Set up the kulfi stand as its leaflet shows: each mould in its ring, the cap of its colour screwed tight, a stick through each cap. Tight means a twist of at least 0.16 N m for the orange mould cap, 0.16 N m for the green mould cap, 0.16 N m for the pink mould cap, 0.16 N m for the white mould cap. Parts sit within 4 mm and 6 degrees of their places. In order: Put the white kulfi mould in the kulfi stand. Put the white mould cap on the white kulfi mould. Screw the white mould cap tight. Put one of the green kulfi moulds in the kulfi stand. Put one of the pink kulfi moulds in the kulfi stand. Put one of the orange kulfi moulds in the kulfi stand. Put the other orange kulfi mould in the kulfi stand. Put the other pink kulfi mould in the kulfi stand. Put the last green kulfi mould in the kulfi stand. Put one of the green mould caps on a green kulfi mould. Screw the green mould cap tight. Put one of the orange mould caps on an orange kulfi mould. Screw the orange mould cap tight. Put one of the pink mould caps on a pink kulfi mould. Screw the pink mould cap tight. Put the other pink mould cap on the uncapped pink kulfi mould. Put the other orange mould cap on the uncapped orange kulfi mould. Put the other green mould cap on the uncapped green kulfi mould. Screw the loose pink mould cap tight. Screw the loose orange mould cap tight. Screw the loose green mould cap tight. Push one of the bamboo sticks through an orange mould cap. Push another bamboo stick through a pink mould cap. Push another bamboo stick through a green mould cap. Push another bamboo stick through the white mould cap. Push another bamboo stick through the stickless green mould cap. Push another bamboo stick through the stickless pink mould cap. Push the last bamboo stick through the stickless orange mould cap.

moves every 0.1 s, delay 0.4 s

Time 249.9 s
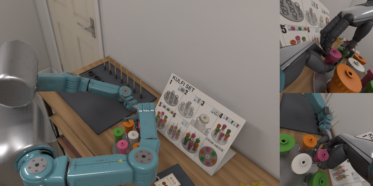C542 R506742461500600500497500600055t515512625i521582626m504582626e504684366 L507756463497544410400500504016t515474624i515432625m507455563e416717508

R500504500501465500500t500505500i500495500
R500507500500479500500i500495500m500494500
R500505499499491499500t500504500i500495500m500494500
R501502500499501499500t500504500i500495500m500494500
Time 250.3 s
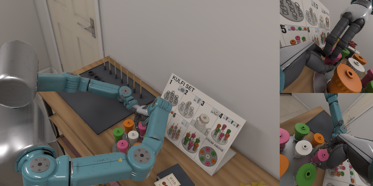C542 R507742461500600500438500579055t515512625i521582626m504582626e502692375 L507756463497544410400500504016t515474624i515432625m507455563e416717508

R501501500499513499500t500499500i500494500m500499500
R501501500499526500500t500501500i500499500m500498499
R501501500500538500500t500509499i500495499m500496499e514499460
R501502500500546499500t501516497i500491498m500493498
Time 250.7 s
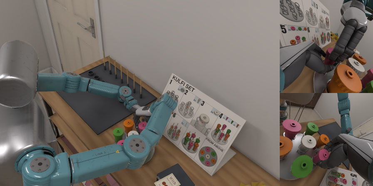C542 R506744461500600501420499560045t516516625i521576626m504575626e497693386 L507756463497544410400500504016t515474624i515432625m507455563e416717508

R501501500500547500500t501519496i499488497m500492498
R500501500501544500500
R500501501501541500500t501518496i499487497m500490497e503492487
R500501501501541500500
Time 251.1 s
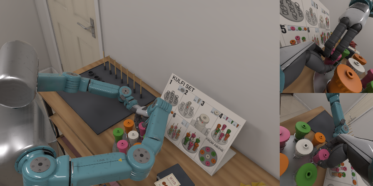C542 R506745461500600499451501587042t515517625i521574626m504575626e501693376 L507756463497544410400500504016t516474624i515432625m507455563e416717508

R501501501501542500500m500491498
R501501501501545500500
R501502501500551500500
R501502502500555500500
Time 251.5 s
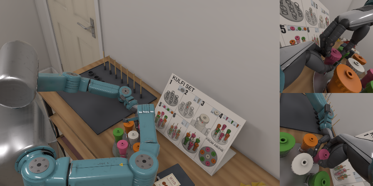C542 R506745461500600499512501599040t516518624i521573625m504574625e504689366 L507756462497544410400500504016t515474624i515432625m507455563e416718508

R501502502500557500500e487506542
R501502501500557500500
R501501500499557499500
R500501499499552500500e476506544
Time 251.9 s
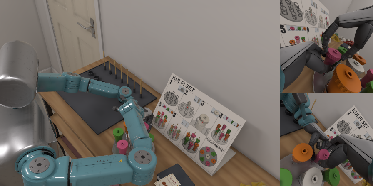C542 R506745461500600500573500568040t516518624i521572625m504574626e503690371 L507756462497544410400500504016t515474624i515432625m507455563e416718508

R500502499499541500500t507520497i499491498e480498534
R500502499499528500500e486494523
R499502498499514500500t512520497m500489497
Lt503478493
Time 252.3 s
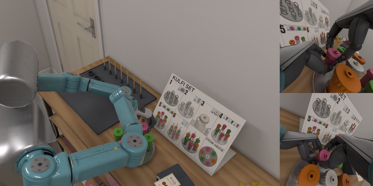C542 R507745462500600500600500493040t510517624i522571625m504574626e496694389 L507756462496544410400500505015t514474624i516431625m507455563e416718508

hold
hold
Rt505511499i499495499m500494499 Lt502488497i501513497
Rt500501500i500499500m500499500 Lt500499500i500501500
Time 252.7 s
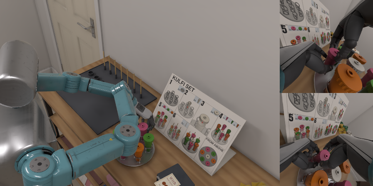C542 R507745462500600500592500461040t511518624i522571625m505575626e490692399 L507756463496544410400500504015t514473624i516432625m507455563e416717508

Rt500499500i500501500m500501500 Lt500501500i500499500
Rt500499500i500501500m500502500 Lt500501500i500498500
Rt501498500i500502500m500502500 Lt500501500i500498500
Rt501498500i500502500m500503500 Lt500502500i500498500
Rt502494500i499508500m500506499 Lt501508500i500493500m500501504
Rt503496500i499510500m499504499 Lt502509500i500494500m500500506
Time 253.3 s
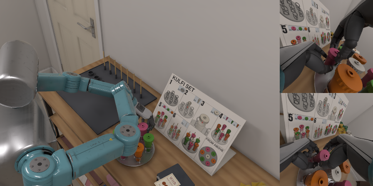C542 R507745462500600500592500461042t510516624i522572625m505576626e490692399 L507756463496544410400500504017t513475624i515431625m507455563e416717508

Rt503498500i499508500 Lt502507500m500500507
Ri499502500 Lt501502500m500500506
Lm500501505
Lm500501504
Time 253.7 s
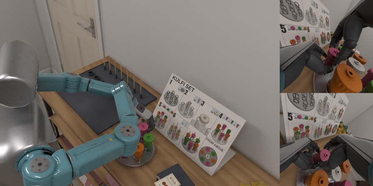C542 R507745461500600500592500461049t512514624i522575625m505579626e490693399 L507756463497544410400500504021t513478624i515428625m507456564e416718508

R500498501i500499500 L500500501
R500493501e501492501 L500498504
R500487500501498500500e505485497 L500495509
R499481500501493500500e508479493 L500493515
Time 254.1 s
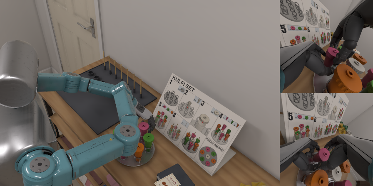C542 R507745462500600500592500461056t514511624i521582625m504582625e490693399 L507756463497544410400500504029t515484624i515423625m507456572e416718508

R498481500500485500500i500501500e510478489 L497491520
R496484501500476500500e512483483 L491490524499500500500
R494490501500468500500e515488476 L484491524498499500500
R493495501500461500500 L476494520497499500500
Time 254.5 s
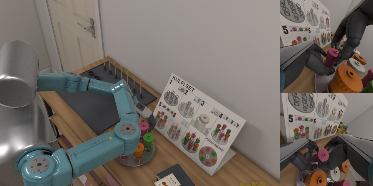C542 R507742462500600500592500462055t514512624i521581625m504582625e491689399 L507756465497544410400500504029t515484624i515423625m507457574e416717509

R492499501500457500500 L471498513495499501500
R492499501500456500500 L472501506494499501500
R491500501500456500500e512497467 L477504500495499500500e476512505
R492501501500456500500e509497470 L484505496496500500500
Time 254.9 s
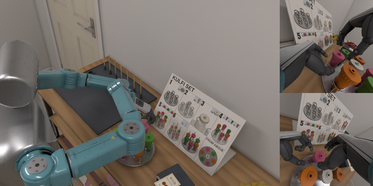C542 R505736462500600500600500494055t514512624i521582625m504582625e496682392 L503751474498543410400501503029t515484624i515423625m507457574e412715514

R492501501500456501500e507499472 L490504496497500500500
R492501501500456501500e506500474
R492501501500456501500e504501481
R493501501500456501500e502502489
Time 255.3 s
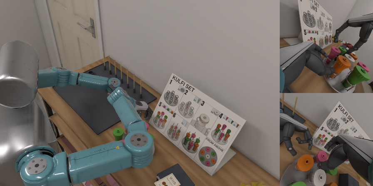C542 R502735462501600500583500555055t514512624i521582625m504582625e502681379 L492751477499537407400500501029t515484624i515423625m507457574e399718519

R493500501501456501500 L500500499
R492500502501457501500
R492500502500456501500
R492501502500455500500
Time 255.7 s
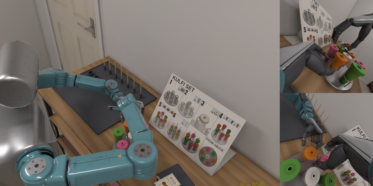C542 R498736463501600499533500595055t514512624i521582625m504582625e504680369 L490752476499534406400500501029t515484624i515423625m507457574e397720519

R492501501500455500500
R491501501500456500500
R491500502500458500500
R492501501500462500500e485498537
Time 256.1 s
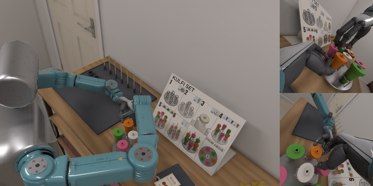C542 R494736463500600500470500595055t514512624i521582625m504582625e504684370 L490752476499534406400500501029t515484624i515423625m507457574e397720519

R494500501500470500500
R497500501500479499500
R498500500500488499500
R499500500
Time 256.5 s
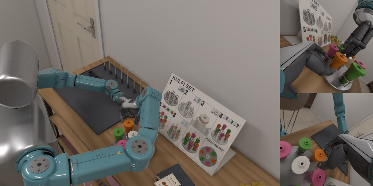C542 R491736464500600500419500558055t514512624i521582625m504582625e499689383 L490752476499534406400500501029t515484624i515423625m507457574e397720519

hold
R500500500500500500500
hold
hold
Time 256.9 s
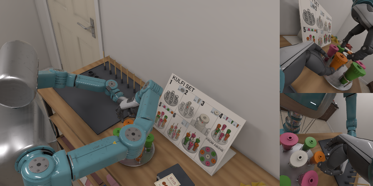C542 R489736464500600500404500528055t514512624i521582625m504582625e495688393 L490752476499534406400500501029t515484624i515423625m507457574e397720519

R500502500 L500501497
R500505500 L500503493
R500508499 L499505487
R501509499 L499506484
R501509499 L500506484
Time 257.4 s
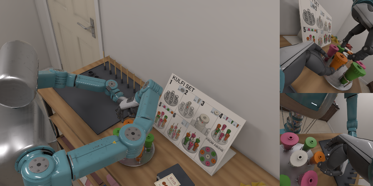C542 R489736464500600500404500527055t514512624i521582625m504582625e494688394 L490752476499534406400500501029t515484624i515423625m507457574e397720519

R500509500 L500505485
R500509500 L500504489
R500508500 L500503493t500497500i500503500
R500506500 Lt500495500i500505500
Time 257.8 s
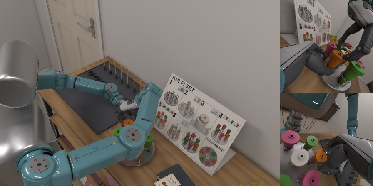C542 R489739464500600500404500527055t514512624i521582625m504582625e494689393 L489755470499534406400500501029t515484624i515423625m507457574e397721518

R500504500 Li500505500
R500502500 L500500500t500496500i500505500
Lt500497500i500505500
Rt501503500i500497500m500497500 Lt500497500i500505500
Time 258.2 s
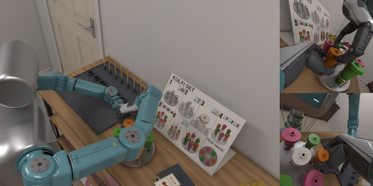C542 R489743464500600500404500527055t514512624i521582625m504582625e494691394 L489756466499534406400500501027t515483624i515424625m507457574e397723517

Rt501506500i500495500m500495500 Lt500497500i500505500
Rm500495500 Lt500499500i500502500
Rt500505500i500495500m500495500 Lt501491498i501509497m500500499
Rt500504500i500495500m500495500 Lt501482496i502517495m500500497
